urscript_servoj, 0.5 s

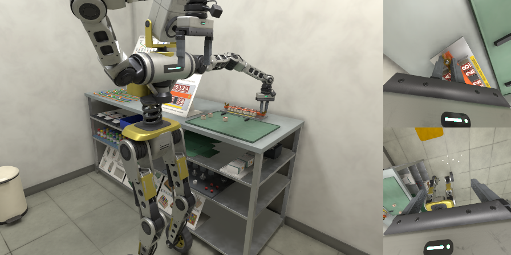R joints 148 39 -115 99 -45 98 -126, 364 -173 1267, 0 0 -100, 0 -100 0, 110. L joints 2 93 -42 46 -58 65 -100, 212 741 900, 0 0 -100, -74 -67 0, 18. Torso joints 464. Base. Camera 839 -754 1326, -60 73 -34, 76 64 2
servoj([2.5799, 0.6729, -2.0013, 1.7315, -0.7926, 1.7183, -2.1973]) # right
rq_move(0) # right
servoj([0.0306, 1.6236, -0.7261, 0.8005, -1.0101, 1.1367, -1.7515]) # left
rq_move(214) # left
set_torso([0.464])
set_base([0.000, 0.000, 0.0000])

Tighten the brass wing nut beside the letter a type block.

servoj([0.0313, 1.6233, -0.7253, 0.7995, -1.0113, 1.1378, -1.7604]) # left
rq_move(172) # left
